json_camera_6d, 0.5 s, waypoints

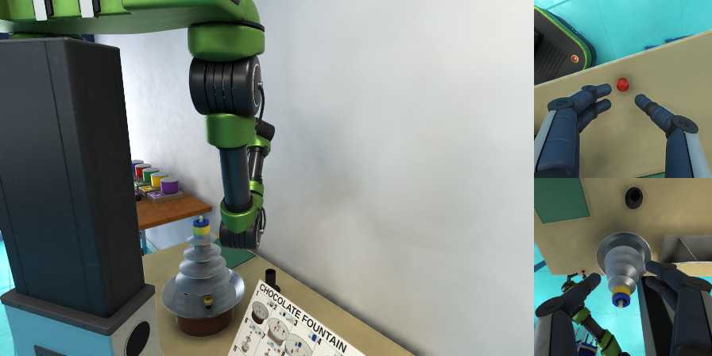R -101 45 1065, -13 96 24, 71 26 -66, 60, tips 0 -39 145, 12 38 147, -12 38 147. L -543 415 1223, -2 96 28, -33 -27 91, 31, tips 0 25 145, 12 -24 146, -12 -23 146. Base. Camera 810, 2 -96 -28
{"right": {"position": [-0.101, 0.045, 1.065], "rotation": [0.694, -0.084, 0.716, 0.709, 0.259, -0.656], "gripper": 0.060, "thumb": [0.000, -0.039, 0.145], "index": [0.012, 0.038, 0.147], "middle": [-0.012, 0.038, 0.147]}, "left": {"position": [-0.543, 0.415, 1.223], "rotation": [-0.945, 0.074, -0.318, -0.326, -0.270, 0.906], "gripper": 0.031, "thumb": [0.000, 0.025, 0.145], "index": [0.012, -0.024, 0.146], "middle": [-0.012, -0.023, 0.146]}, "base": [0.000, 0.000, 0.000]}

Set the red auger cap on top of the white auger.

{"right": {"position": [-0.101, 0.045, 1.065], "rotation": [0.694, -0.084, 0.716, 0.709, 0.259, -0.656], "gripper": 0.060, "thumb": [0.000, -0.039, 0.145], "index": [0.012, 0.038, 0.147], "middle": [-0.012, 0.038, 0.147]}, "left": {"position": [-0.547, 0.455, 1.235], "rotation": [-0.945, 0.074, -0.318, -0.326, -0.270, 0.906], "gripper": 0.022, "thumb": [0.000, 0.021, 0.145], "index": [0.012, -0.020, 0.146], "middle": [-0.012, -0.022, 0.147]}, "base": [0.000, 0.000, 0.000]}
